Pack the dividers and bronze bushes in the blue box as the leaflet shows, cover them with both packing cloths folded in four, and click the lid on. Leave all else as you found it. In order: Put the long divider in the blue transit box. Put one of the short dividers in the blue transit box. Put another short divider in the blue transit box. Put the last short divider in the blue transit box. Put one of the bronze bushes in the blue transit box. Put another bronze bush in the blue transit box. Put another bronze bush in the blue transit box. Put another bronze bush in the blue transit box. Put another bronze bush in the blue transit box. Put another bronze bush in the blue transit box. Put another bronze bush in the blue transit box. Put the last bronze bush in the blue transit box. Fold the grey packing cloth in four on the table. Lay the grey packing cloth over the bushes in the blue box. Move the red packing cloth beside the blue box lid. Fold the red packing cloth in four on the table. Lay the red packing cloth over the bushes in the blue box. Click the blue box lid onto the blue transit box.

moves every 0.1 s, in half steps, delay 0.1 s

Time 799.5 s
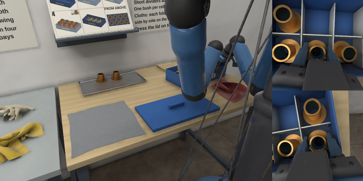C527 R620614529475587543586500551048e633598432 L584614508480586546592500539049e554590418

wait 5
L500500500
hold
hold
R500478500 L500480500
R500454500 L500456500
R500434500 L500432500
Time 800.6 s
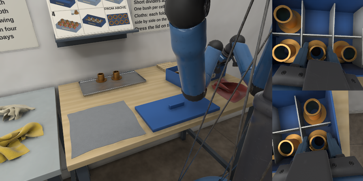C527 R620611529475587543586500551048e633598434 L584611508480586546592500539049e554589419

R501422499 L494420500
R506434498500502500500 L473434500
R510458496500504500500 L449458500500498500500
R516480494500506500500 L426480498500496500500
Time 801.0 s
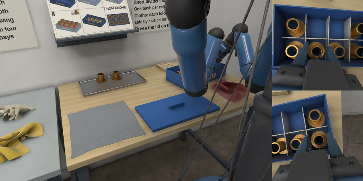C527 R621598529475587543586500550048e634596441 L581598508480586546592500539049e556587422

R520496493500508500500 L412494498500496500503
R520502493500508500500 L408500499500496500500
R523502493500508500500 L407502497500496500500
R523502493500508500500 L407502497500496500500
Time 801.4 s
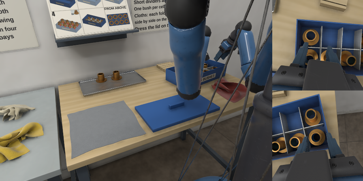C527 R625596527477587545589500546048e634597440 L563595508480587546591500541052e548590421

R522502494500508500500 L407500497499494501500
R522502494500508500500 L408500499
R523502493500508500500 L408500499501496501503
R523502493500508500500 L407500497501496501500
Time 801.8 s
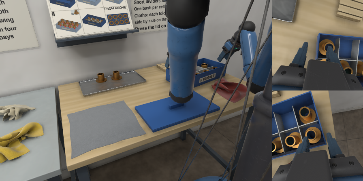C527 R630596526480586546592500539048e635597438 L539596507478587545590500544055e538592418

R523502493500508500500 L407500497500496500500
R522502491500508500500 L408500499500494500500
R522502491499508499500 L408502499
R523502493499508499500 L407502497501496501500
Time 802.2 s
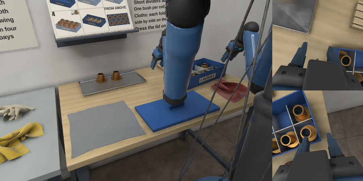C527 R635597524483586547594500534048e636597436 L519596507477587544588499547055e531593417

R522502494500508500500 L407500497500496500503
R522502494500508500500 L408500496499496501500
R523502493500508500500 L407500497500496503504
R522502491500510500500 L408500499501494501500
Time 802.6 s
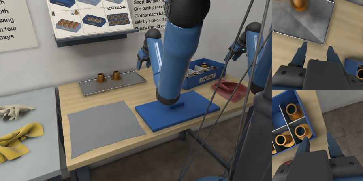C527 R640597523486587548596500528048e636598434 L498596506475587543587500550059e524592418

R522502491500510500500 L409500497
R522502494501508499500 L408500496500496500500
R522502494501508499500 L407500497500496500500
R523502493500508500500 L408500499500496500500
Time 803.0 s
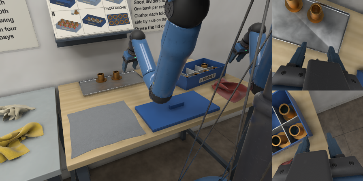C527 R645598521490586549598500521048e636598432 L477596506474587543585500552059e516590420

R523502493500508500500 L408500499500494500503
R523502493500508500500 L408504499
R520502493500508500500 L409508503500496503500
R516502494499506499500 L426522510
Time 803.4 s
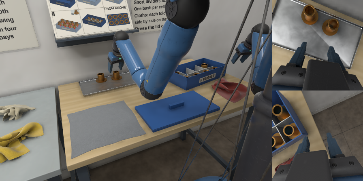C527 R650598520492586550599500515048e636598431 L456597506473587542584499555062e507586423

R510502496499504499500 L444536521
R504500499 L460544530
L471548537
L473540542
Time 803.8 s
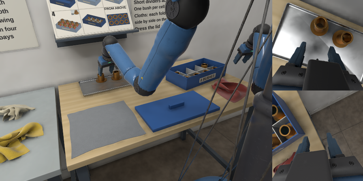C527 R652599519494587549599500513048e636598431 L444606511472587541583500556062e503583426

L470530548
L472522549
L472516546
L476510540
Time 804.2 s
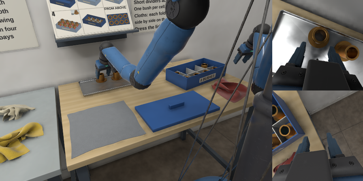C527 R652599519494587549599500513048e636598431 L437613521472587541583500556062e497576434

L481508533
L489506526
L492504518
L495502510
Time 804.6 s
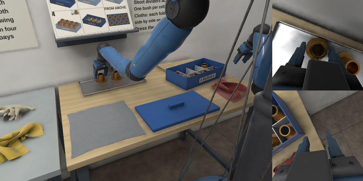C527 R652599519494587549599500513048e636598431 L433614528472587541583500556062e494571439

L500500503
hold
hold
L500498500500498500460
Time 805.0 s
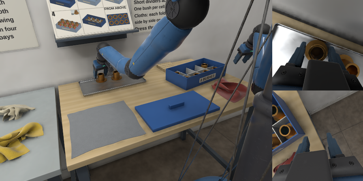C527 R652599519494587549599500513048e636598431 L432615529472587541583500556062e494571439

L500498500500498500460
L500500500500500500460
hold
L500500500501500499460
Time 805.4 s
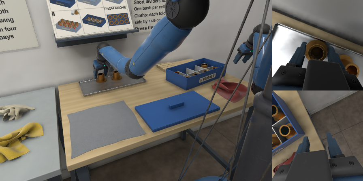C527 R652599519494587549599500513048e636598431 L432615529472587541583500556045e494570439

L501498499501500499460
L501498499500500500490
L500498500500500500490
L500498500500500500490
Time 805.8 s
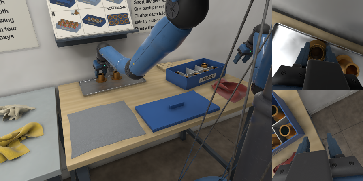C527 R652599519494587549599500513048e636598431 L432615529472587541583500556042e494571439

hold
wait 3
L503484495
L509472486
L526474461
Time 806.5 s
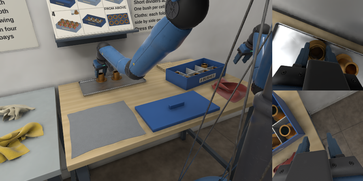C527 R652599519494587549599500513048e636598431 L433612528472587541583500556042e495572438

L544482435
R503498497 L548478428
L546468435
L540454443
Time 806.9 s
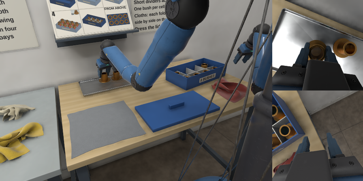C527 R652599519494587549599500513048e636598431 L443607513472586541583500556042e503583427

L537442454
L540442467
L551452479500502500500
L567466491
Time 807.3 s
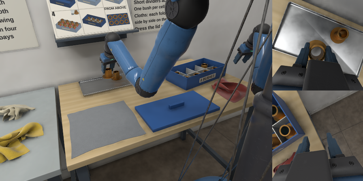C527 R652599519494587549599500513048e636598431 L452596505472587542583500556042e506586423

L579478502500504500500
L587488511500504500500
L590494517500504500500
L589496520500504500500
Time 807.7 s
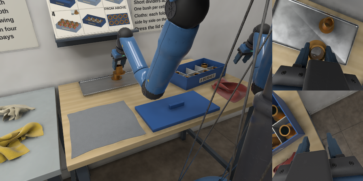C527 R652599519494587549599500513048e636598431 L471593507473587542584500554042e514588423

L590498517500504500500
L590496517501506499500
L590496517501506499500
L590496517500504500500
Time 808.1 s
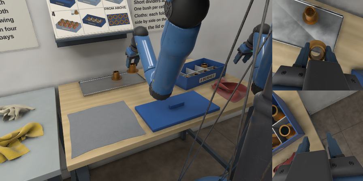C527 R652599519494587549599500513048e636598431 L491593511475586543586500551042e522590423

L590496517500504500500
L590496517500504500500
L590496517500504500500
L588496518500504500500
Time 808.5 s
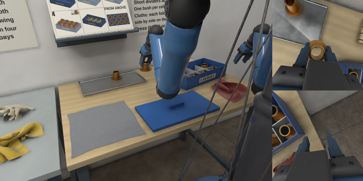C527 R652599519494587549599500513048e636598431 L511593515475586544588500548042e529589425

L590496517501506499500
L590496517501506499500
L588496515500504500500
L588496515500504500500
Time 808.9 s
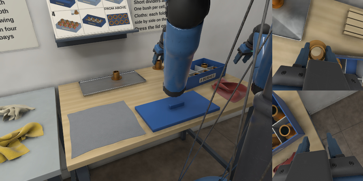C527 R652599519494587549599500513048e636598431 L531593519477586545589500545042e537588428

L588496515500504500500
L590496517499506499500
L590496517
L590496517501504499500
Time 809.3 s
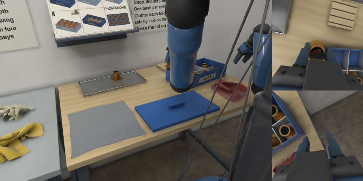C527 R652599519494587549599500513048e636598431 L551593523479587545591501542042e545584432

L587496517501506499500
L576496513
L563494511500502500500
L546496507500502500500
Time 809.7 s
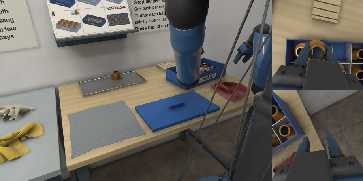C527 R652599519494587549599500513048e636598431 L568593526480587546592500540042e553580435

L531496505
L515496502501502499500
hold
hold
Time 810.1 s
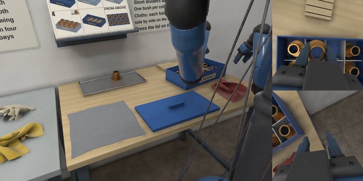C527 R652599519494587549599500513048e636598431 L572593527481587546592500539042e555579436

hold
L500506500
L500518500
L500530500
